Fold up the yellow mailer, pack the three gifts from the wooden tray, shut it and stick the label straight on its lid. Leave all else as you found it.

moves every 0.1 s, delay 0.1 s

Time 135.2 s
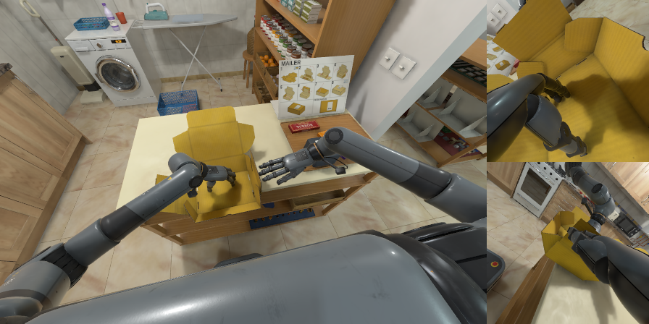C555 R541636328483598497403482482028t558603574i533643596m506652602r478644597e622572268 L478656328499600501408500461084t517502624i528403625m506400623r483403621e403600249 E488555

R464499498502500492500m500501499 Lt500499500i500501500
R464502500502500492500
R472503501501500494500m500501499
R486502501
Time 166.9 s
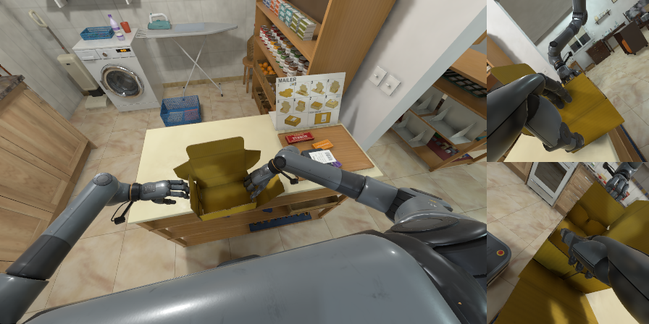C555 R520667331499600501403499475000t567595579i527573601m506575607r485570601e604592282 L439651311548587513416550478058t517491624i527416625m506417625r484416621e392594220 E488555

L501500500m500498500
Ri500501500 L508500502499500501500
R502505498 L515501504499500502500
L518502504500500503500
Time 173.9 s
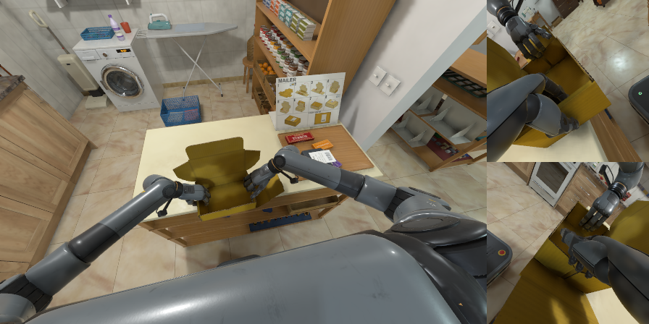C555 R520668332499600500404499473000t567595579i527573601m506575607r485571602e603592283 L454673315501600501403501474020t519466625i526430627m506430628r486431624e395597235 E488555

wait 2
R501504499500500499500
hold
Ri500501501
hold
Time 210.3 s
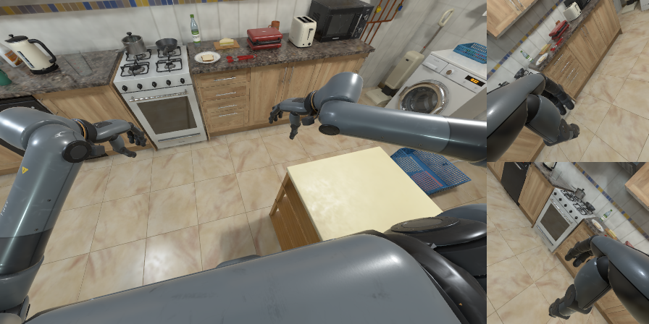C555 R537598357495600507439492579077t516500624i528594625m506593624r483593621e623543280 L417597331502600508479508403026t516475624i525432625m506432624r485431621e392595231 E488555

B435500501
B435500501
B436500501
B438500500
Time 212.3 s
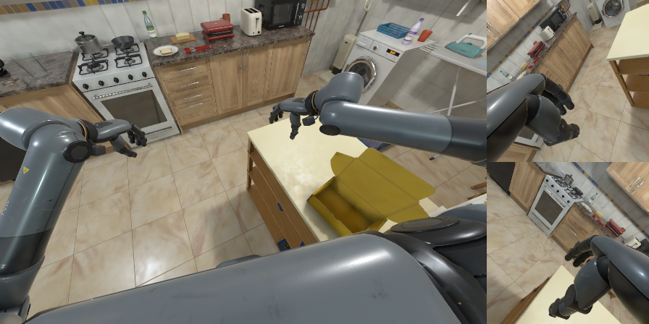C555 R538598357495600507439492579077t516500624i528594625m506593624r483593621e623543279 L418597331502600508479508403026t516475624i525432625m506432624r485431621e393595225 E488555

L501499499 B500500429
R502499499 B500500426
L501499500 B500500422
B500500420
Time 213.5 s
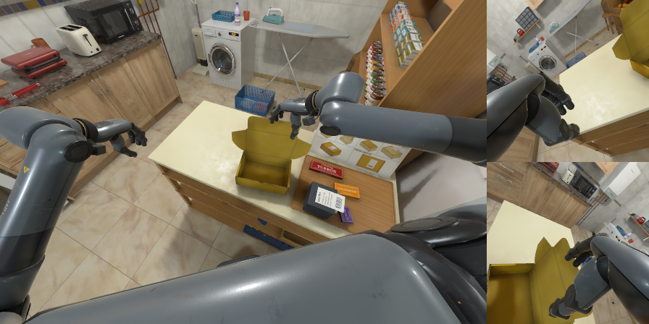C555 R538598357495600507440492579077t516500624i528594625m506593624r483593621e622542280 L418597331502600508479508403026t516475624i525432625m506432624r485431621e392595225 E488555

B500500437
B500500443
B500500449
L499500499 B500500455
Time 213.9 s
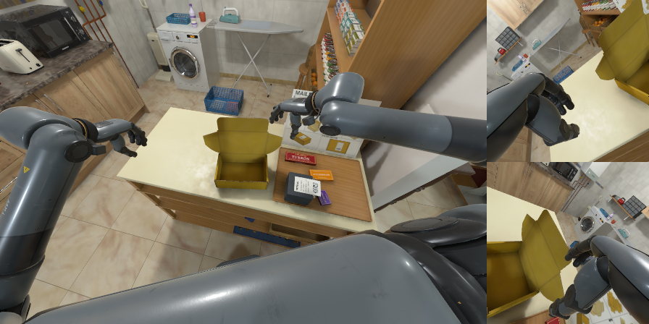C555 R538598357495600507440492579077t516500624i528594625m506593624r483593621e622542279 L418597331501600508479508403026t516475624i525432625m506432624r485431621e392595226 E488555

R498499500 B500500463
B500500471
R499500500500499500500 B500500479
L499500499 B500500487
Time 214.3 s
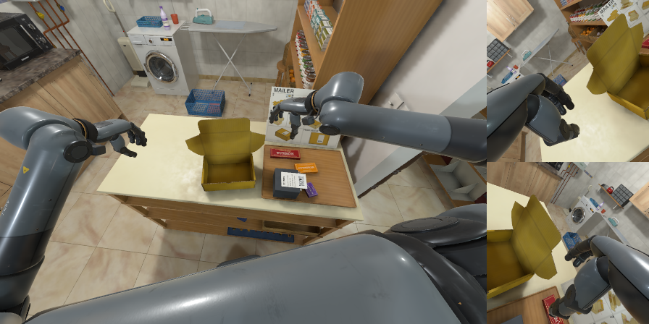C555 R537597357495600507440492579077t516500624i528594625m506593624r483593621e623543278 L418597331501600508479508403026t516475624i525432625m506432624r485431621e392595227 E488555

R499500500 L498500499
hold
hold
hold
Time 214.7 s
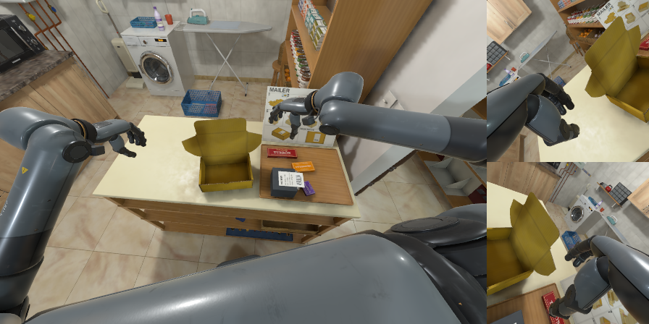C555 R537598357495600507439492579077t516500624i528594625m506593624r483593621e624543277 L417597331502600508479508403026t516475624i525432625m506432624r485431621e393595228 E488555

hold
hold
hold
R500504500e500504500 L500504500e500504500
R500511500e500511500 L500511500e500511500
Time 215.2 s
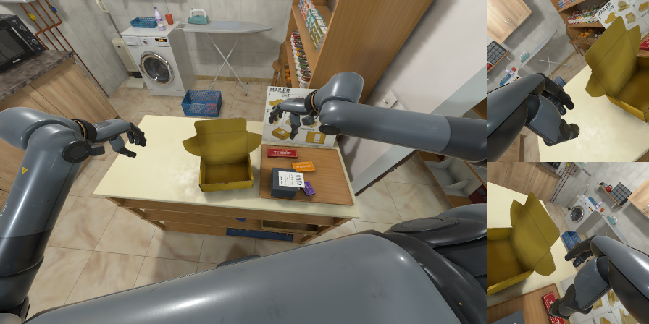C555 R537598357495600507439492579077t516500624i528594625m506593624r483593621e624543277 L417597331502600508479508403026t516475624i525432625m506432624r485431621e392595228 E488555

R500519500e500519500 L500519500e500518499
R500524500e500523500 L500524500e501521498
R500524500e500523500 L500524500e501521498
R500522500e500521500 L500522500e500521499
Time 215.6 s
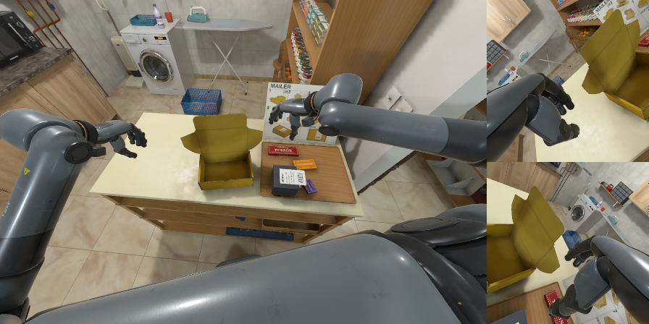C555 R537599357495600507439492579077t516500624i528594625m506593624r483593621e624544277 L417598331502600508479508403026t516475624i525432625m506432624r485431621e393595227 E488555

R500521500e500521500 L500521500e500521500
R500520500e500521500 L500520500e500521500
R500519500e500519500 L500519500e500520501
R500519500e500519500 L500519500e500520500
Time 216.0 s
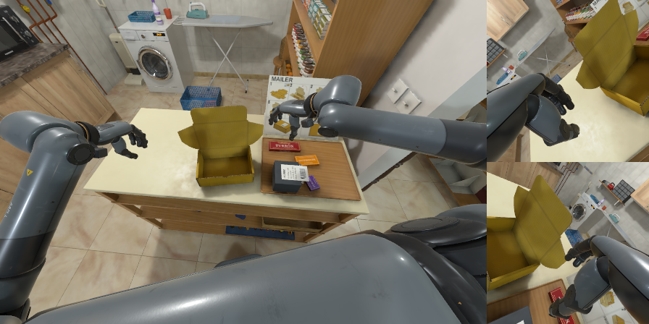C555 R537599357495600507439492579077t516500624i528594625m506593624r483593621e624544277 L417599331502600508479508403026t516475624i525432625m506432624r485431621e393595227 E488555

R500518499e500519500 L500517500e499519501
R500513499e500515499 L500512500e498517503
L500506499e499510502
hold
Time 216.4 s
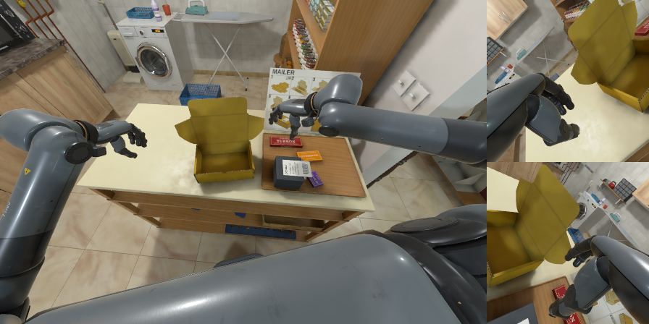C555 R537598357495600507439492579077t516500624i528594625m506593624r483593621e624543277 L417597331502600508479508403026t516475624i525432625m506432624r485431621e393595227 E488555

L500500500
hold
L500500500
hold
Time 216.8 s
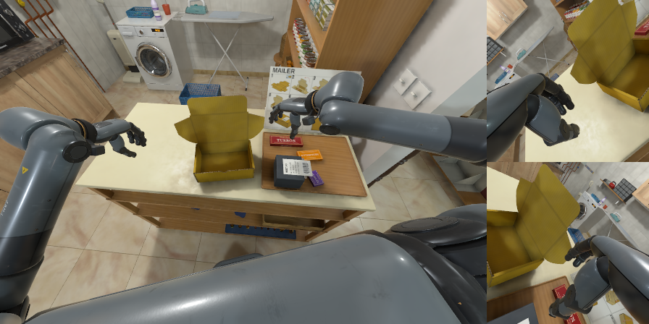C555 R537597357495600507439492579077t516500624i528594625m506593624r483593621e624543277 L417597331502600508479508403026t516475624i525432625m506432624r485431621e393595228 E488555

Re502514499
Re500530500
Re499537499
Re496541499
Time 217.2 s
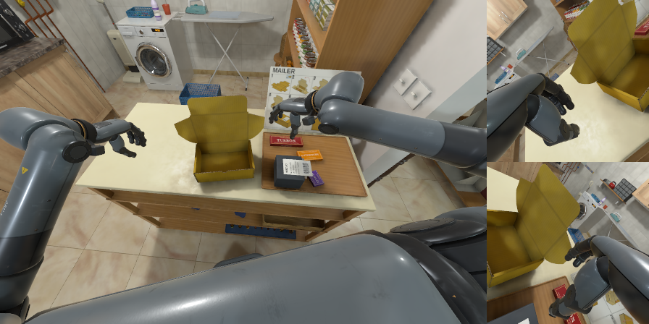C555 R537597357495600507439492579077t516500624i528594625m506593624r483593621e624549277 L417597331502600508479508403026t516475624i525432625m506432624r485431621e393594228 E488555

R500500501e493543499
Re490544499
Re487544499
R500500500e483543499
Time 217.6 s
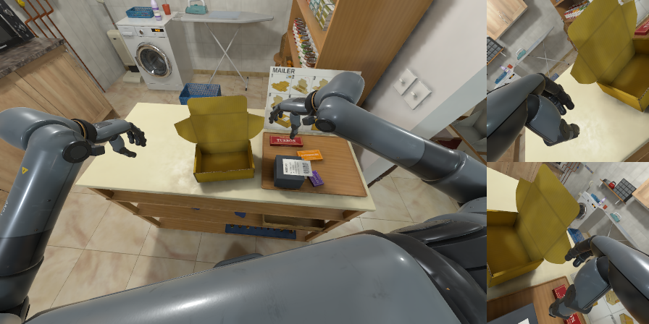C555 R537598357495600507439492579077t516500624i528594625m506593624r483593621e621568276 L417597331502600508479508403026t516475624i525432625m506432624r485431621e393594228 E488555

Re480541499
Re477539500
R500500500e475537500
Re481525500
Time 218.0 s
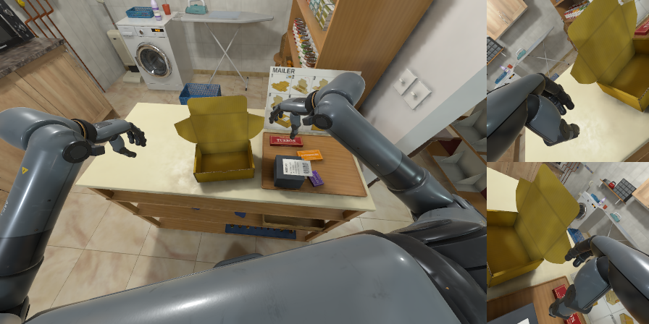C555 R537598357495600506439492579077t516500624i528594625m506593624r483593621e612586275 L417597331502600508479508403026t516475624i525432625m506432624r485431621e392595228 E488555

R500500500
hold
hold
hold
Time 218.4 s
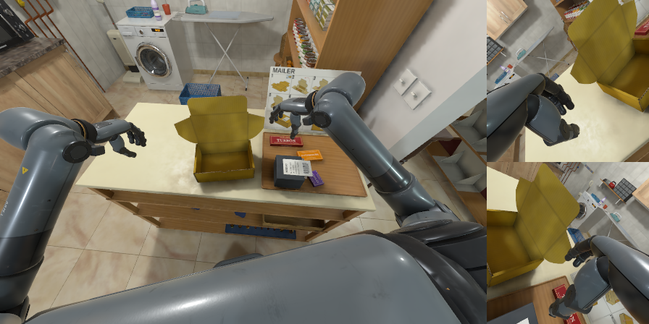C555 R537598357495600506439492579077t516500624i528594625m506593624r483593621e607593275 L417597331502600508479508403026t516475624i525432625m506432624r485431621e393595228 E488555

R506510512500507500500
R513520524499514499500
R516524528498516499500
R516525528498516500500
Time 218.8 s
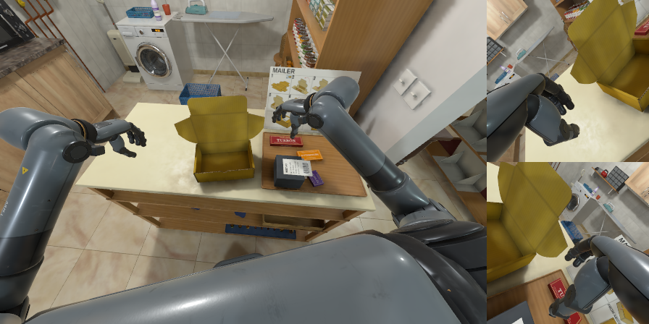C555 R541603364497600506450493586077t517500624i528594625m506593624r483593621e607593276 L417597331502600508479508403026t516475624i525432625m506432624r485431621e393595228 E488555

R516525528498516500500
R515524527498516500500
R515523527499516499500
R516524528499516499500
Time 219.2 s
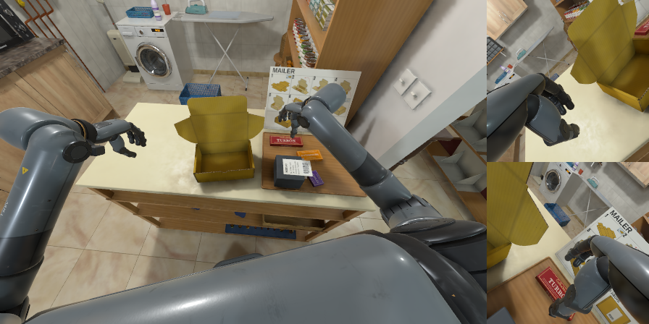C555 R548614376498600503472497596077t517500624i528594625m506593624r483593621e602596279 L417597331502600508479508403026t516475624i525432625m506432624r485431621e393595228 E488555

R516525528499516499500
R515525527499516499500
R513528523499514500500
R510532518499511500500
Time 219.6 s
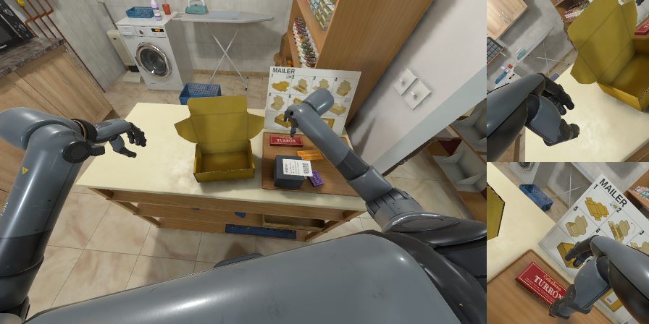C555 R554625388500600500496500600077t517500624i528594625m506593624r483593621e596597284 L417597331501600508479508403026t516475624i525432625m506432624r485431621e393595227 E488555

R507538511500506500500
R503540505500503500500
R501527501
hold
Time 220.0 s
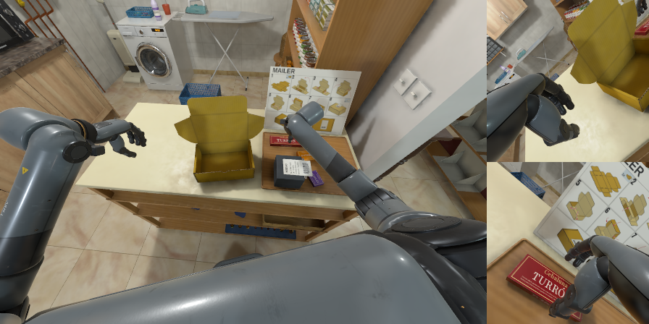C555 R557641392500600499504501600077t517500624i528594625m506593624r483593621e591600285 L417597331502600508479508403026t516475624i525432625m506432624r485431621e393595227 E488555

R500501499
hold
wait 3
R501499500
hold
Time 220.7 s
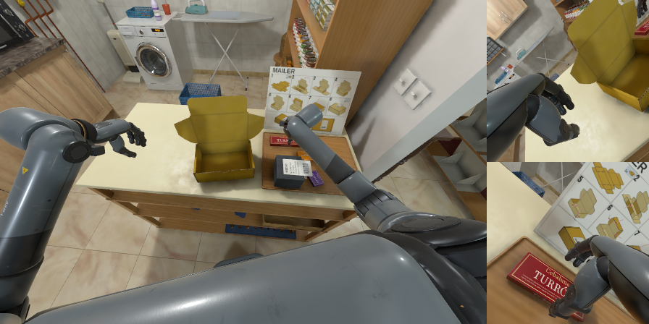C555 R557642392500600499504501600077t517500624i528594625m506593624r483593621e591601285 L417597331502600508479508403026t516475624i525432625m506432624r485431621e393595228 E488555

hold
hold
R499510500
R498519499
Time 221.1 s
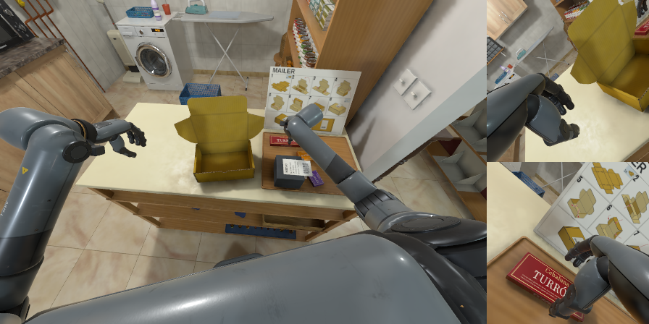C555 R557642392500600500504500600077t517500624i528594625m506593624r483593621e591601285 L417597331502600508479508403026t516475624i525432625m506432624r485431621e393595228 E488555

R498520499501500500500
R499516500
R500515500
R500513500
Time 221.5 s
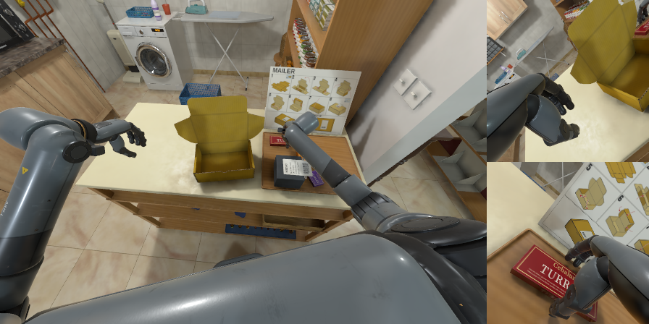C555 R556650392500600500504500600077t517500624i528594625m506593624r483593621e589603283 L417597331502600508479508403026t516475624i525432625m506432624r485431621e393595228 E488555

hold
R500502500
hold
hold
Rt500504500i500496500m500495501r500496500
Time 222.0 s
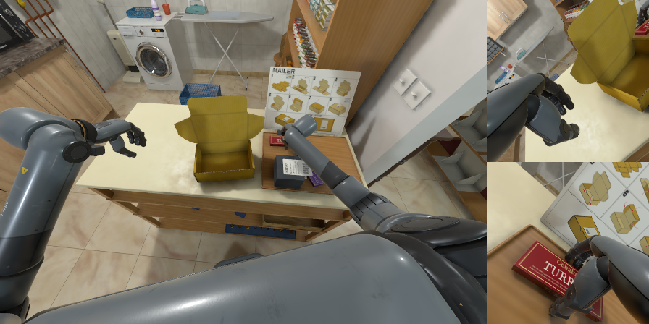C555 R556653392500600500504500600077t517500624i528594625m506593624r483593621e589604283 L417597331502600508479508403026t516475624i525432625m506432624r485431621e393595228 E488555

hold
Rt500504500i500496500m500495500r500495500
R500501499t500504500i500496500m500495500r500495500
Rt500504500i500496500m500495500r500495500
Rt500504500i500496500m500495500r500495500
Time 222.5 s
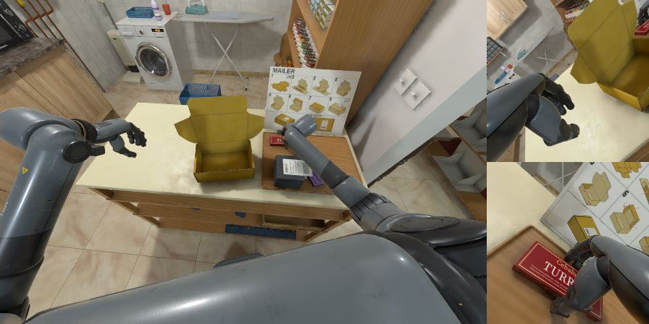C555 R556653392500600500504500600068t516504624i527589625m506588625r484588621e589604283 L417597331502600508479508403026t516475624i525432625m506432624r485431621e393595228 E488555

Rt500504500i500495500m500495500r500495500
Rt500504500i500495500m500495500r500495500
Rt500504500i500495500m500495500r500495500
Rt500505500i500495500m500495500r500501500
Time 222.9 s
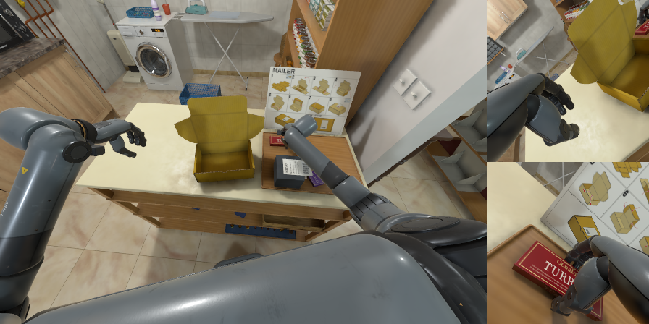C555 R556652392500600500504500600060t516506624i527583625m506583625r484582621e589604283 L417597331502600508479508403026t516475624i525432625m506432624r485431621e393595228 E488555

Ri500495500m500495500r500502500
Rt500501500i500499500m500499500r500499500
Rt501515499i499493499m500496499
R500501500t502531495i499485497m500492498r500496499
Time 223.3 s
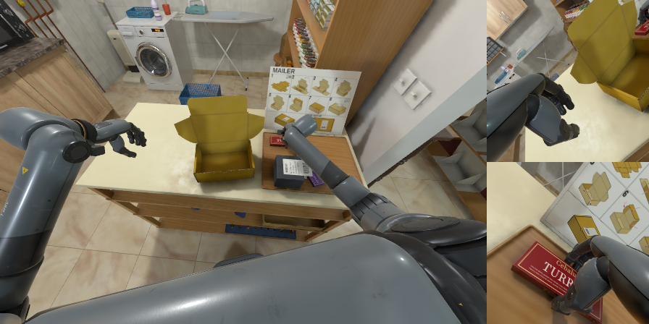C555 R556652392500600500504500600055t516507624i527579625m506579625r484581621e589604283 L417597331502600508479508403026t516475624i525432625m506432624r485431621e393595228 E488555

Rt503541491i498479496m500489497r500494499
hold
Rt504541490i498477495m500486497
hold
hold
Rr500495499
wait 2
R500499501
R500496500
